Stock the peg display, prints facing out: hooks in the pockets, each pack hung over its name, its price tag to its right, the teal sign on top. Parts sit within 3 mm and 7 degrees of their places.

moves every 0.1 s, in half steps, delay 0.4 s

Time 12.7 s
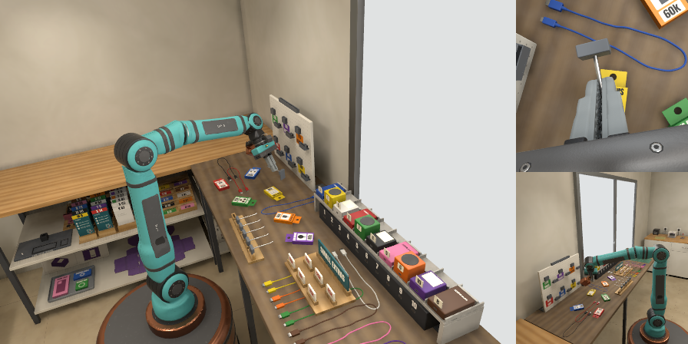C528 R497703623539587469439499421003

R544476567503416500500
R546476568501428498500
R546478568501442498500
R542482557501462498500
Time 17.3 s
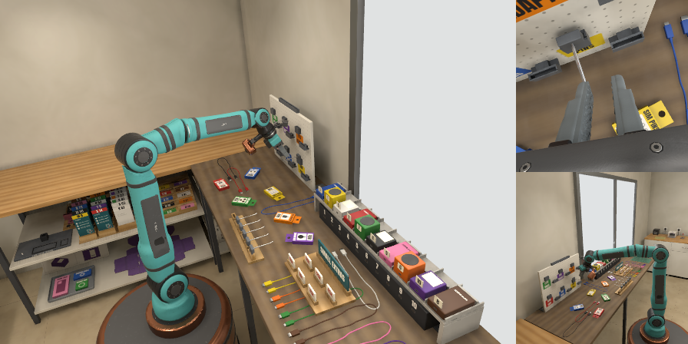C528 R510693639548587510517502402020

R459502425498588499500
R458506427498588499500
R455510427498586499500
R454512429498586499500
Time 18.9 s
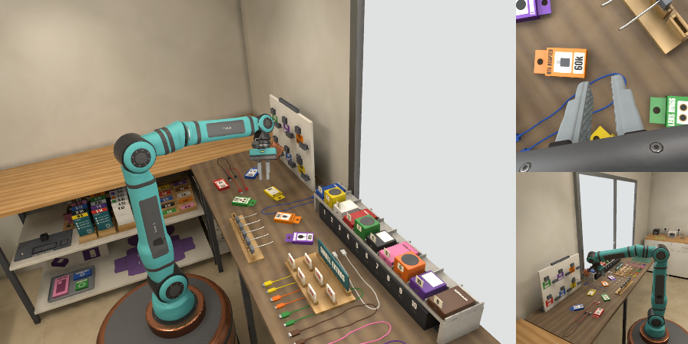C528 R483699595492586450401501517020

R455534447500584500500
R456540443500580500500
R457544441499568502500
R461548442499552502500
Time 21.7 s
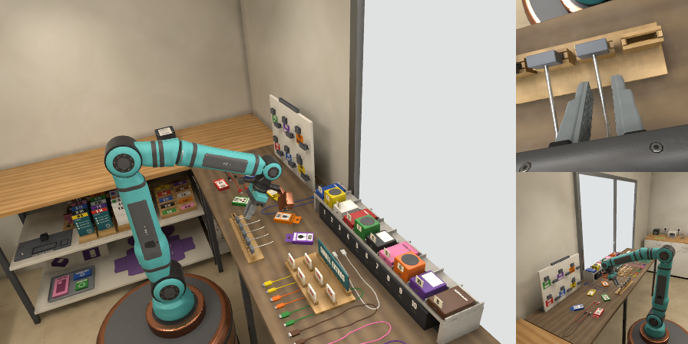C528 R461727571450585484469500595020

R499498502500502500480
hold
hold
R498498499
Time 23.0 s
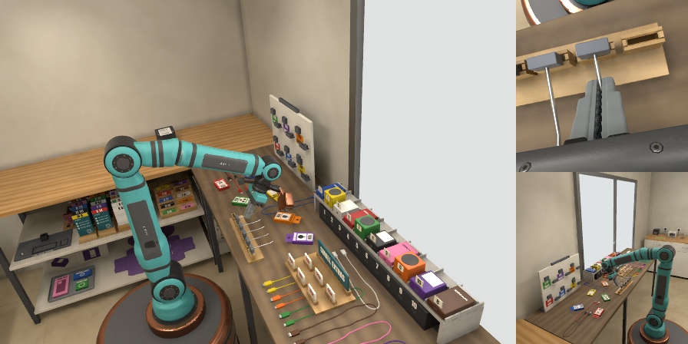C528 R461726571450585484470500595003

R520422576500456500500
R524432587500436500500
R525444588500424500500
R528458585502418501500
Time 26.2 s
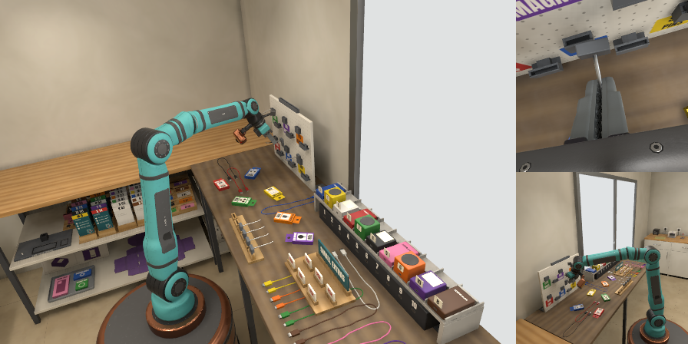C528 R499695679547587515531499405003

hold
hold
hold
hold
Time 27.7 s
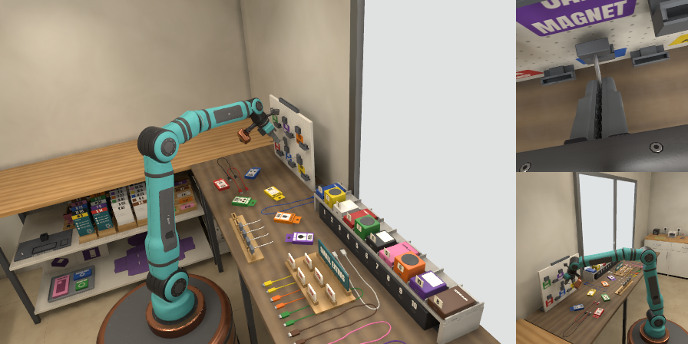C528 R503697684546587516534499406003

R500524497
R498516499
hold
hold
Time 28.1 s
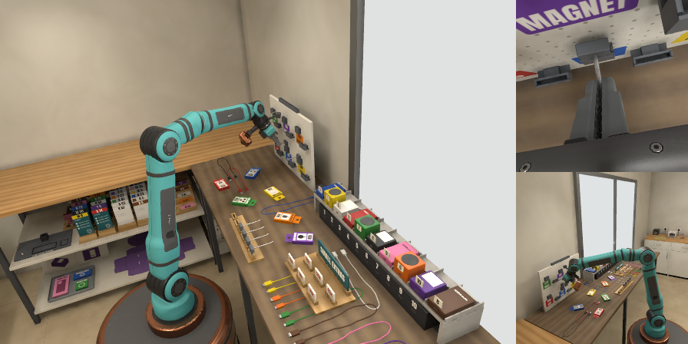C528 R504701684545588515534498406003

hold
R500498497500500500514
hold
hold
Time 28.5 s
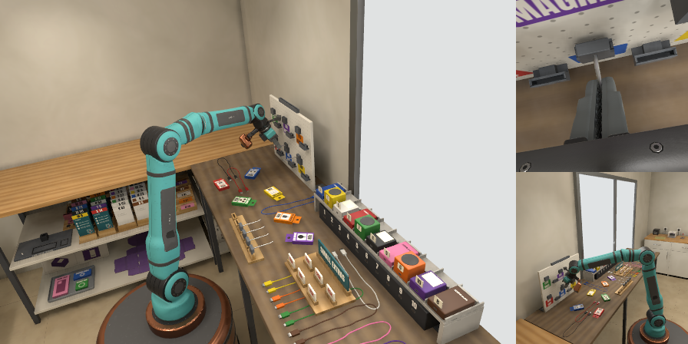C528 R504704684545588515534498406003

hold
hold
hold
R492486497
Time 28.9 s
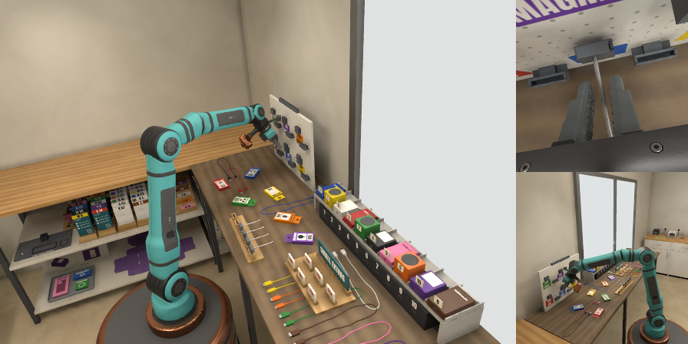C528 R504705684545588515534498406017

R488474493500498500503
R481464488
R482460478500500500500
R482458458500506500500
R480456434500516500500
R479454406501532498500
R477456386501548498500
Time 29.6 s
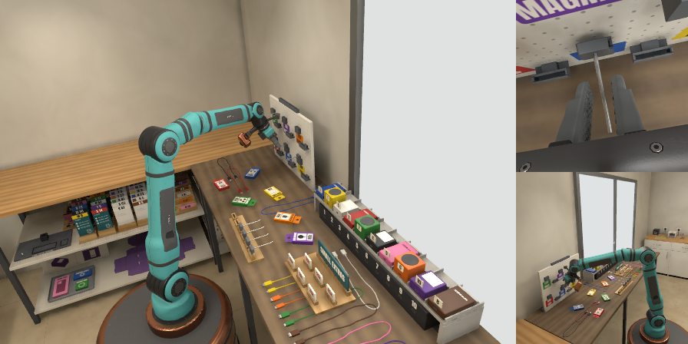C528 R502701684545588515535498406020

R476464378501566498500
R474474376500578500500
R475484382500584500500
R474488386498586499500
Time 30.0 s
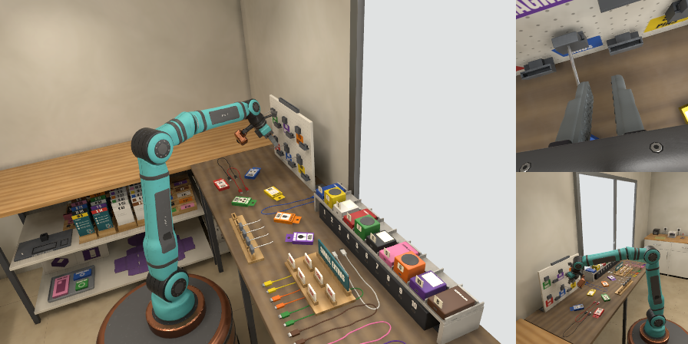C528 R499695673547588511525498403020

R475494389498588499500
R473500391498588499500
R472504390498590499500
R470508391498588499500
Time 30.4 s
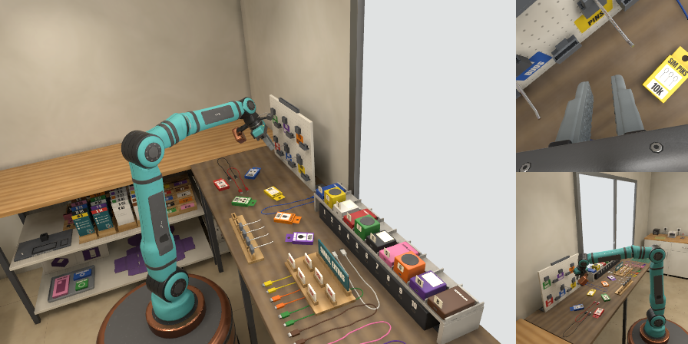C528 R495691654547588492484499401020

R469512393498588499500
R468516394498588499500
R467518396498588499500
R467520399498588499500
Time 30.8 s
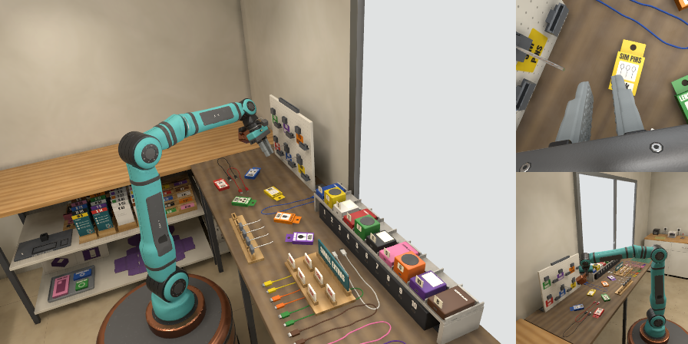C528 R491691637539587470440499420020

R466522400497588500500
R468526401497588500500
R468526404497586500500
R468528404497586500500
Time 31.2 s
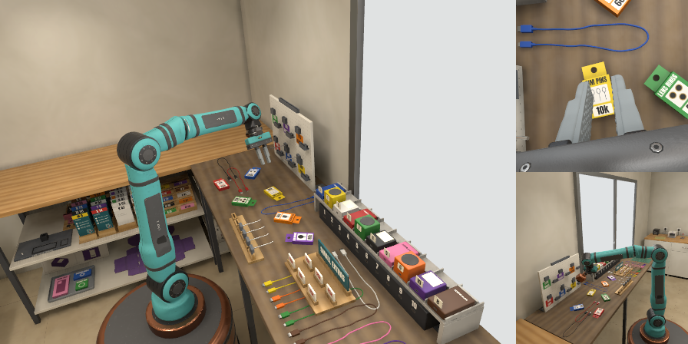C528 R486694621521587455409500458020

R468528407497586500500
R470528408500588500500
R469530410500588500500
R470530411500586500500
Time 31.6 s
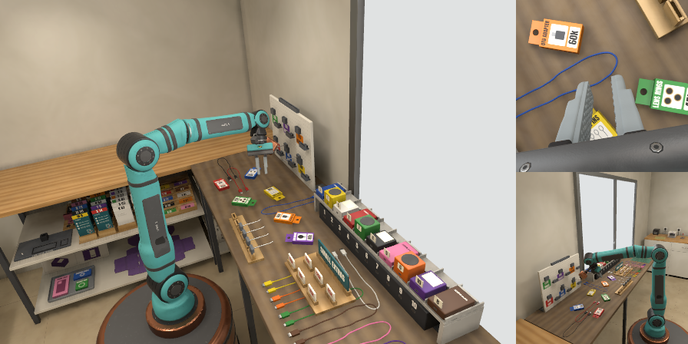C528 R481698605497586450400499505020

R470532411497586500500
R473532411497584500500
R472536405499582502500
R473538398499574502500
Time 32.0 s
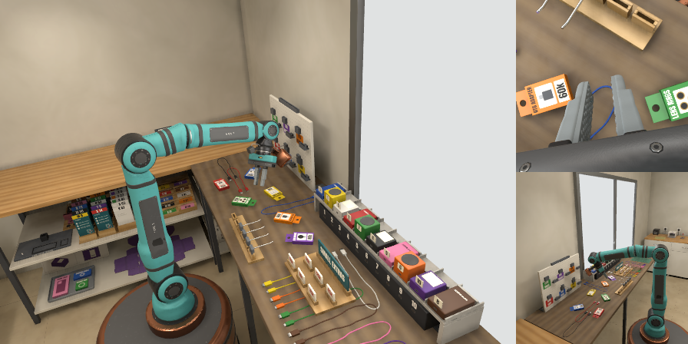C528 R476703591474586457414499551020

R474540396499560502500
R476540403499542502500
R481536427498524499500
R484530449
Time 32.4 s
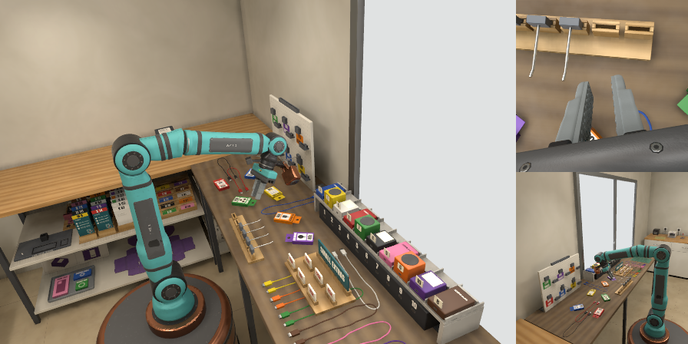C528 R472709576456586473447500585020

R490518474
hold
hold
hold
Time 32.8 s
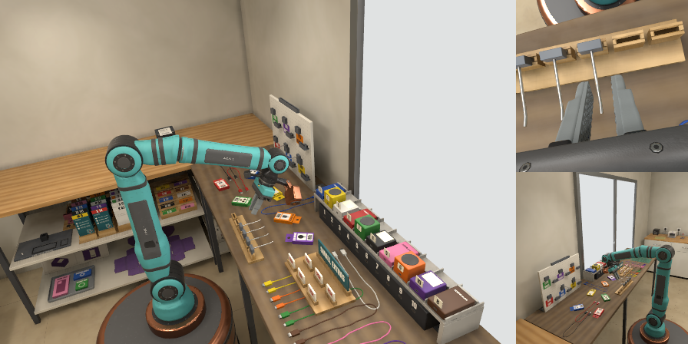C528 R469716562450585484469499595020

R498498499500500500500
hold
R498504499
R496514499
R490528500
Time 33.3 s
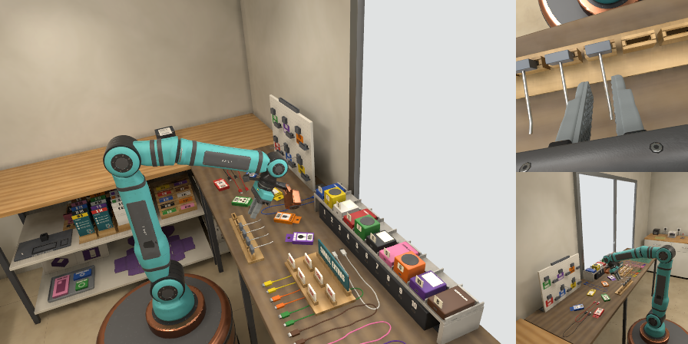C528 R468717560451585484469500595020

R484544498
R484550498501500498500
R485546496
R490534497
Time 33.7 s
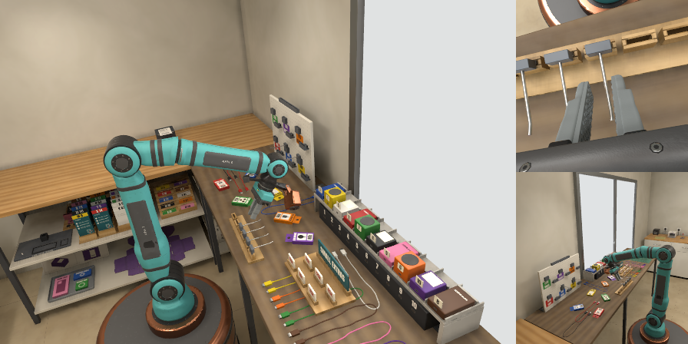C528 R468719560450585484469500595020

hold
hold
hold
hold
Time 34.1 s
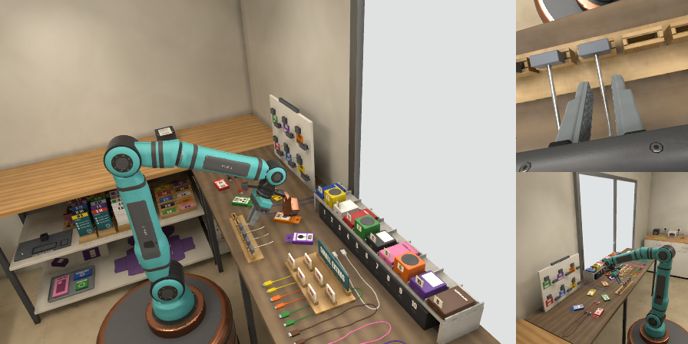C528 R465726559451586484469500595020

hold
hold
R497498500
R499500502
hold
R499500502
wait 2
R497498500500500500480
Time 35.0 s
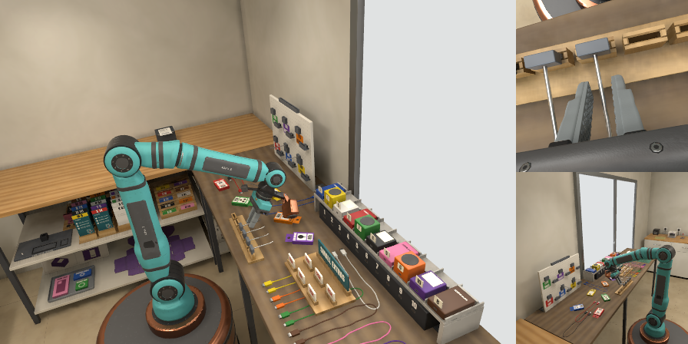C528 R465728559451586484469500595020

hold
hold
hold
hold
hold
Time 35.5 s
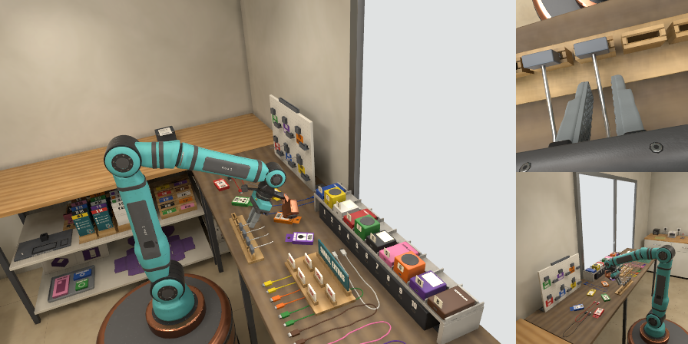C528 R465728559451586484469500595019

R498484499
R498470499
R498450499
R499438502
R499440512
R499448527
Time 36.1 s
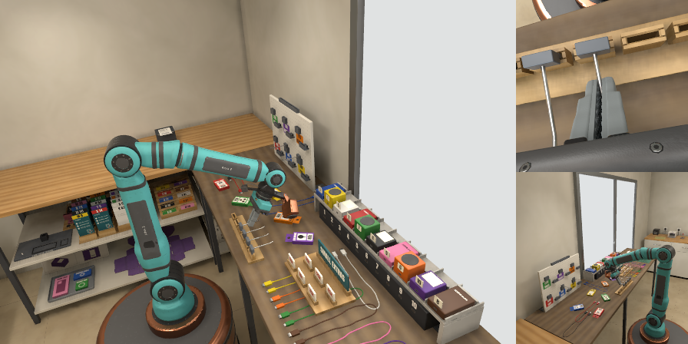C528 R465728559451586484469500595003

R500454558
R501454590
R501448622
R499444646502498501500
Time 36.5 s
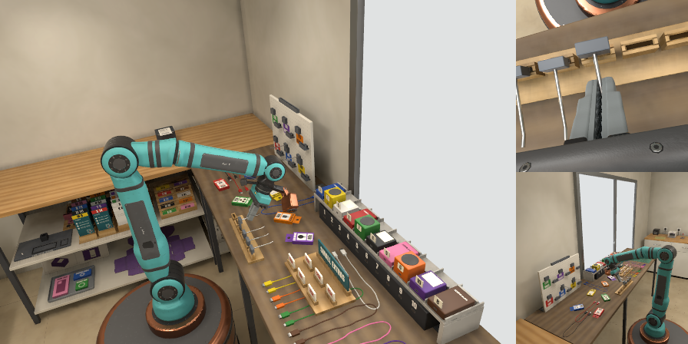C528 R465720560451586484469500595003

R497442657502486501500
R495442660502472501500
R494446652502450501500
R494452642502432501500
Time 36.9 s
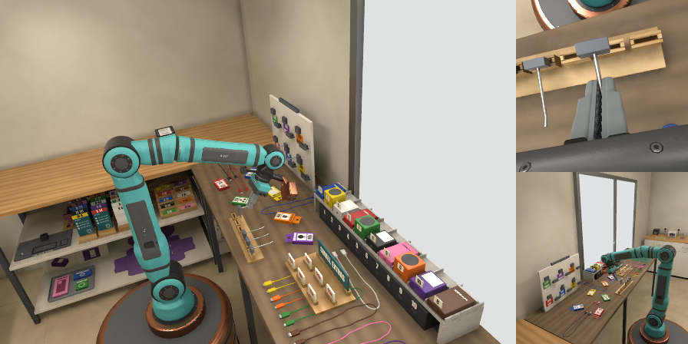C528 R466712572451586484469500595003

R495458628502418501500
R498462617500412500500
R498464610500410500500
R501468607501410498500
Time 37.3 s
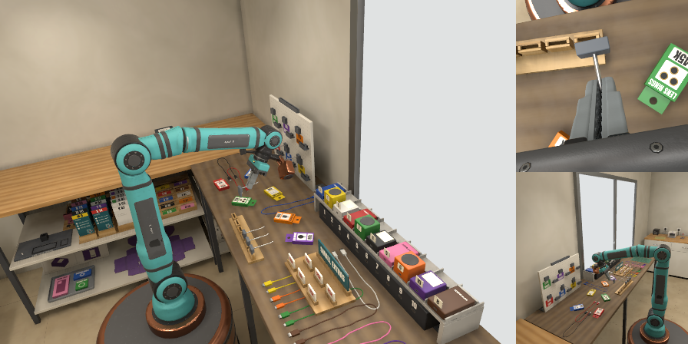C528 R466704596454586477457500590003

R502468608503410500500
R504470606502410501500
R504470609502410501500
R504472609500410500500
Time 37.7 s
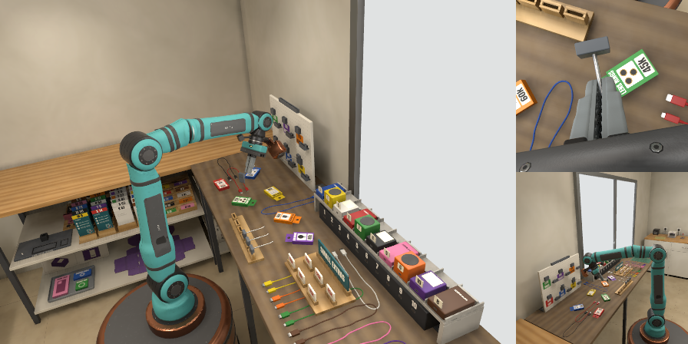C528 R465697616469586459421500561003

R504474612501410498500
R504474612501410498500
R506474616502410501500
R506476616502410501500
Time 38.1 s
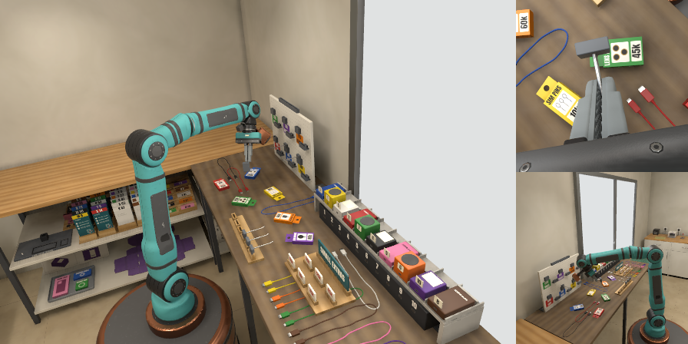C528 R466693633492586450401500515003

R509480619500410500500
R509482619501410498500
R511482623503410500500
R514486622503410500500
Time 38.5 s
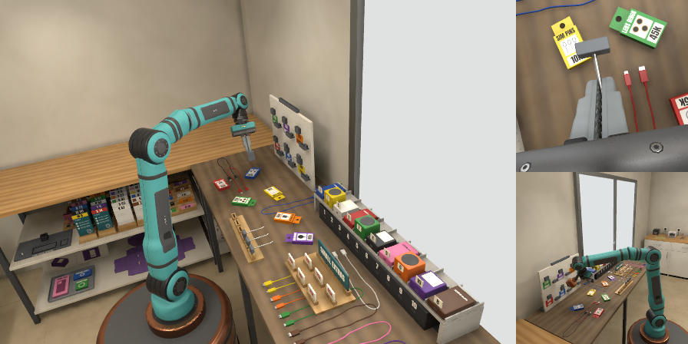C528 R467689652517586452406500465003

R517490625502408501500
R521494623500408500500
R526498624503408500500
R533504624503410500500
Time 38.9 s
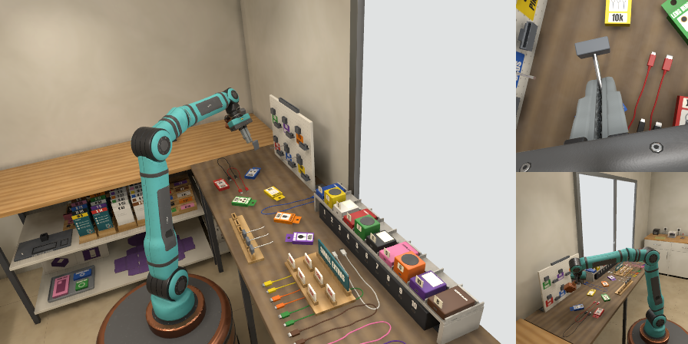C528 R469686671538586466434499425003

R546516624503414500500
R558528624503422500500
R571542608503440500500
R573548585503458500500
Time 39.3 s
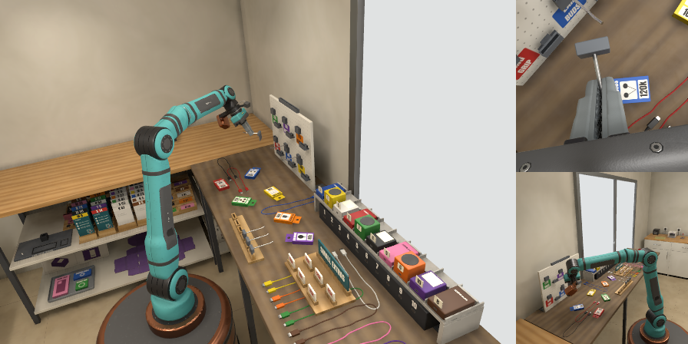C528 R472685692549587489479499402003

R563544556503476500500
R550532531
R527518514500494500500
R513508503500498500500
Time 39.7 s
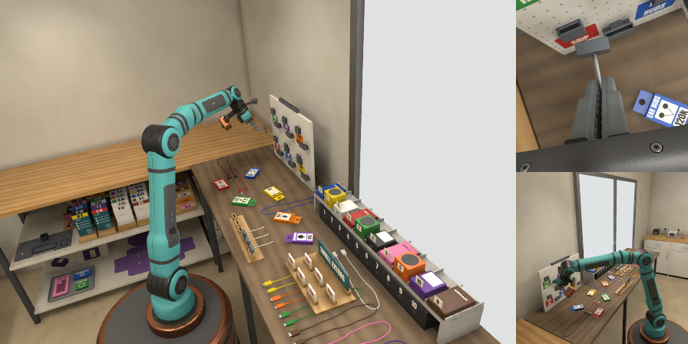C528 R480689712548587511523499403003

hold
hold
R500496497
hold
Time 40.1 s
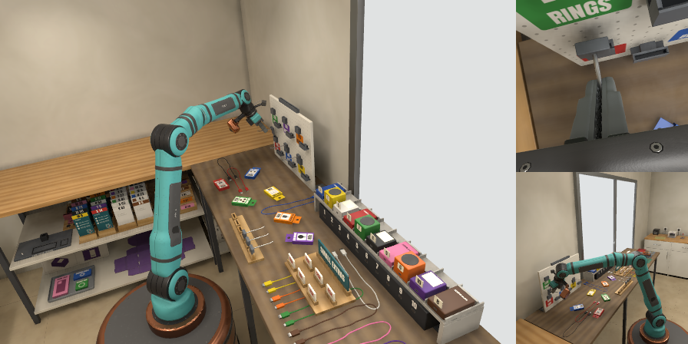C528 R489696719547587517534500406003

hold
hold
R499496494
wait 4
R503500500497500500500
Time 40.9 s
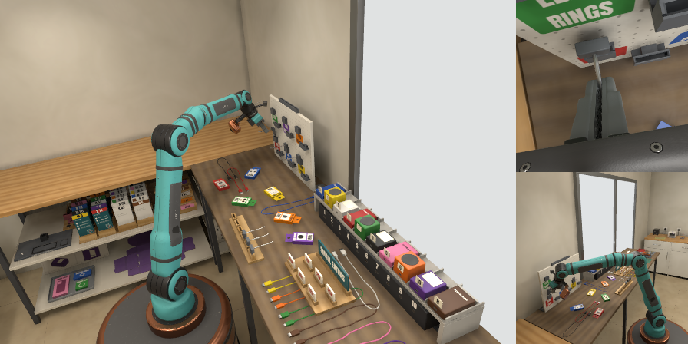C528 R489696719547587517534500406003

R506506502494498501500
R508516503
R504524501
R501528498
R500530497
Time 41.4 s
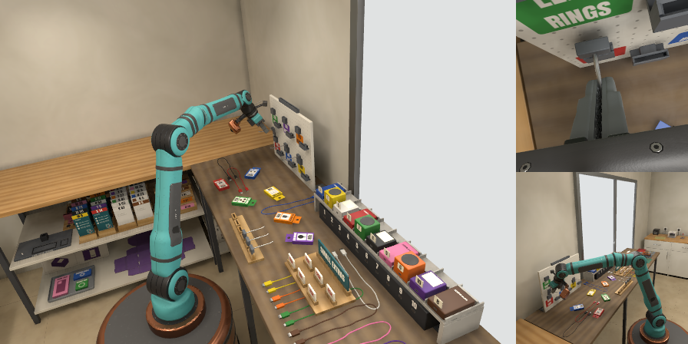C528 R490696719547587516534499406003

R500528497
R500524497
R500514497
hold
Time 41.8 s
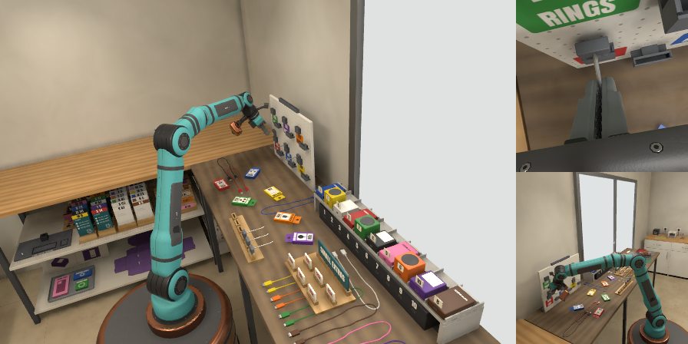C528 R491700720546587515535498406003

hold
hold
hold
R498498499500500500514
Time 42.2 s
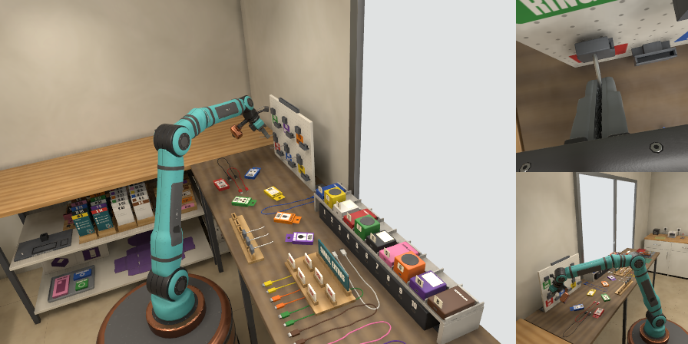C528 R491704720546587515535498406003

hold
hold
hold
hold
hold
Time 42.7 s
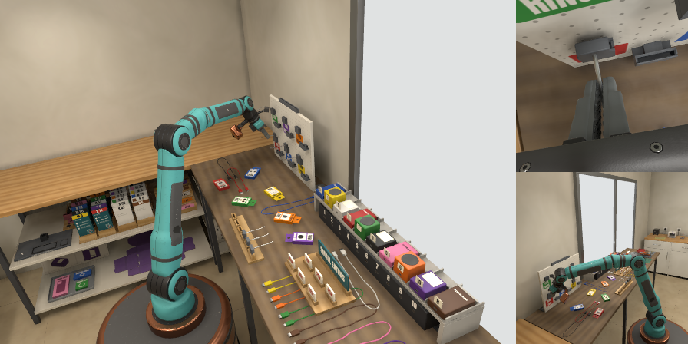C528 R491705720546587515535498406015

R494484495
R487472490500500500503
R479458481
R473452466500502500500
R471450437500510500500
R469452403500518500500
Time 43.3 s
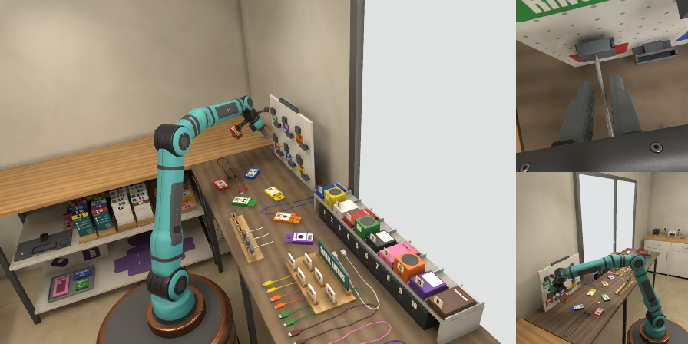C528 R490704720546587515535498406017

R470460368500534500500
R473466345500550500500
R477476338500568500500
R481484338500580500500
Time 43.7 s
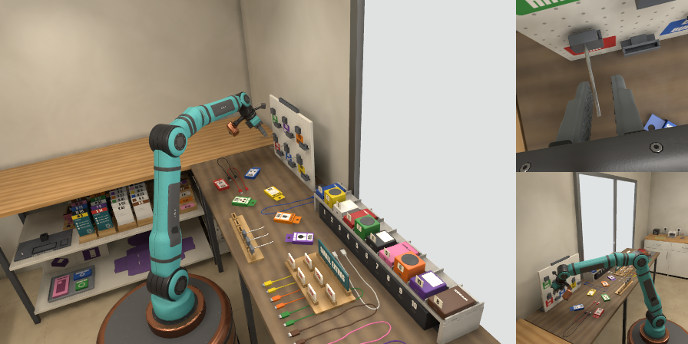C528 R486697714547587514533497405020

R483492345500586500500
R484496348498590499500
R485500349498590499500
R487502351498592499500
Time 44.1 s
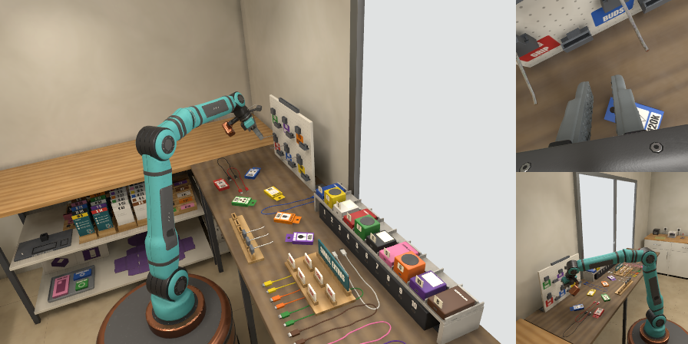C528 R482692690549587501506498400020

R487506351498590499500
R487506353498590499500
R486510355498590499500
R487512356498590499500
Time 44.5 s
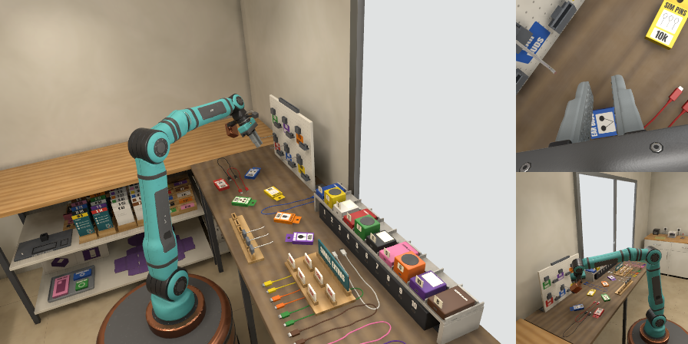C528 R480692667544587478458498409020

R486514358498590499500
R486514358498590499500
R488516359500592500500
R488518362500592500500
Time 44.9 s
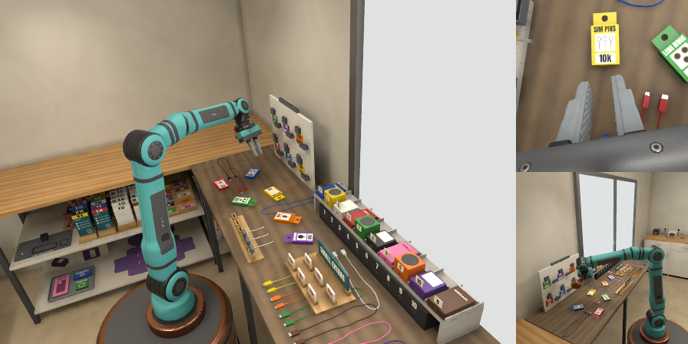C528 R478694644529587460420499440020

R488520362500590500500
R488522365497590500500
R490524366497590500500
R492524367497590500500
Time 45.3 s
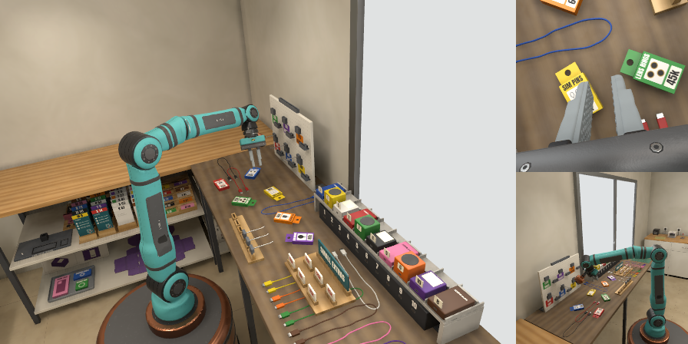C528 R476697621507587451401499485020

R492526370497588500500
R494526371498588499500
R495530370498588499500
R496532365500586500500
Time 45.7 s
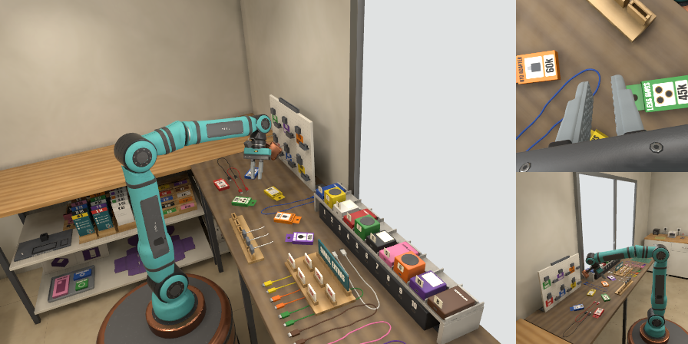C528 R474701600482587453406499535020

R496536358499578502500
R497540354499568502500
R495542362497550500500
R495542380498534499500
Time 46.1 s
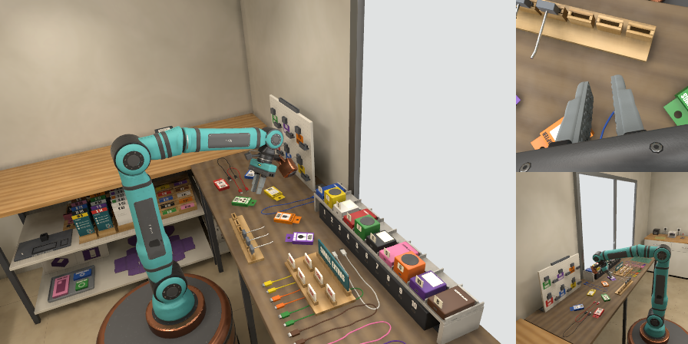C528 R473705579462586467434500575020

R495538412
R493534444
R495522471
hold
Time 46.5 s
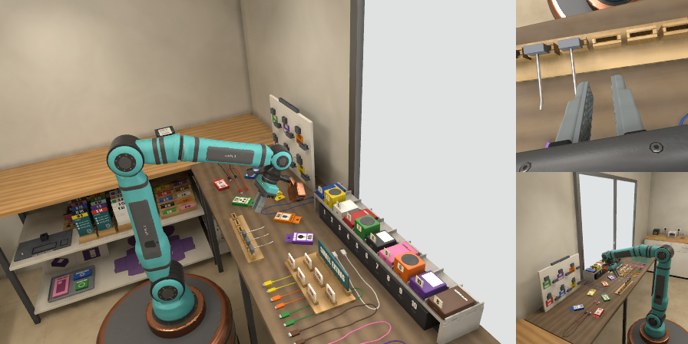C528 R473712557452586483465499594020

hold
hold
hold
hold
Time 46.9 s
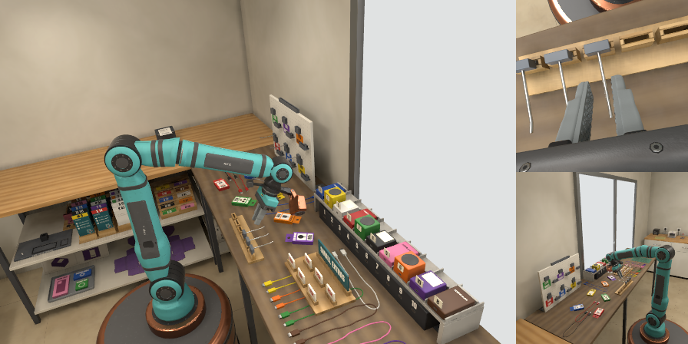C528 R472717548451586485470500595020

R499498502
R499500502
hold
R499500502
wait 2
R494508501
R490518500
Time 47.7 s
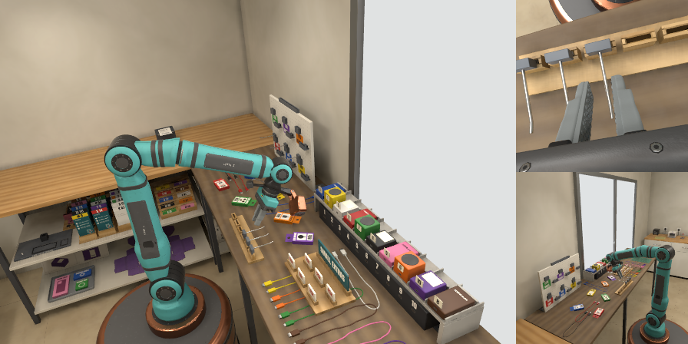C528 R472718548451586484469500595020

R486536499
R482548497
R482550497
R485542496500502500500
hold
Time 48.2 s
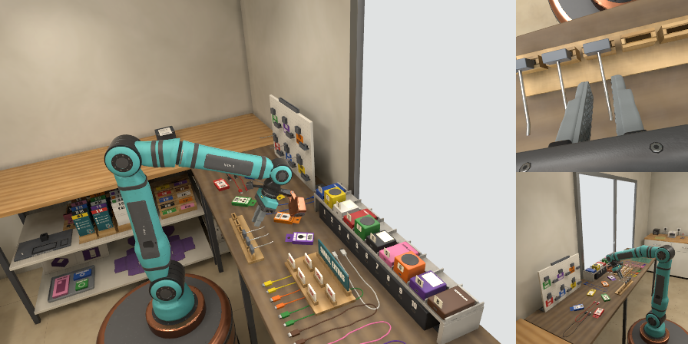C528 R471719548451586484469500595020

R496512499
R497502500
hold
hold
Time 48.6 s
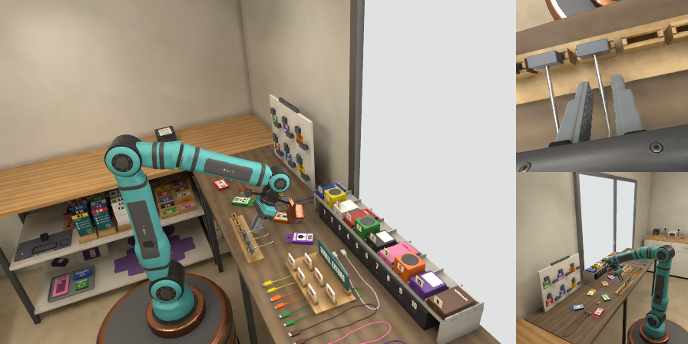C528 R469727547451586485470500595020

R497498500500500500480
hold
hold
hold
hold
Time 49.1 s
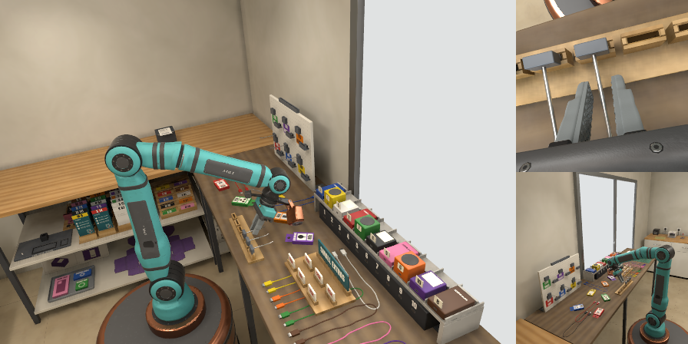C528 R469728547451586485470500595020

hold
R498486499
R498472499
R498452499
R500440500
R507442501
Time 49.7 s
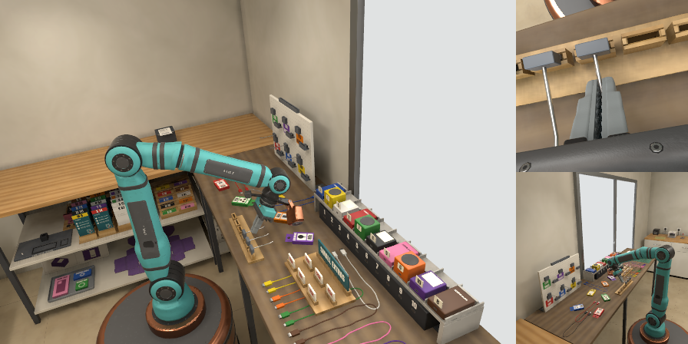C528 R469728547451586485470500595003

R519450502500498500500
R541454506500492500500
R564452512500484500500
R586444523500466500500
